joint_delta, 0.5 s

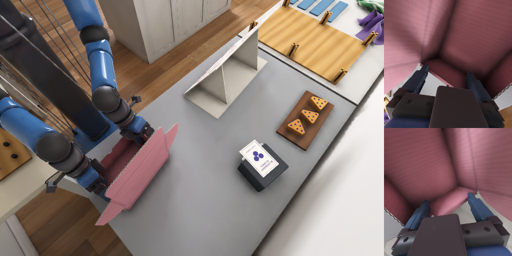R joints -4 -4 106 -5 -75 -78, 514 -201 64, 47 -5 -88, 87 -12 47, 94. L joints -34 7 94 -19 -82 -43, 510 7 65, 45 8 -89, -87 -21 -45, 94. Torso joints 746. Base. Camera 814 -147 748, -27 38 -89, 81 58 0

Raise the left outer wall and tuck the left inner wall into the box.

R438522473410434709499 L578547432586552269500 B500500500
